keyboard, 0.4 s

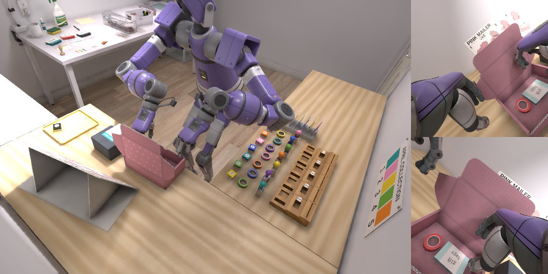R -184 705 687, -4 100 -9, -40 -10 -91, 50, tips 15 14 125, 24 79 126, 6 79 125, -10 40 66. L -12 643 601, -4 100 -3, 69 5 72, 31, tips 15 -24 124, 24 -70 125, 7 -70 125, -10 -40 66. Base. Camera 838, 6 69 72, 100 -9 0

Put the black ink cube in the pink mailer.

R> a85 w42 e8
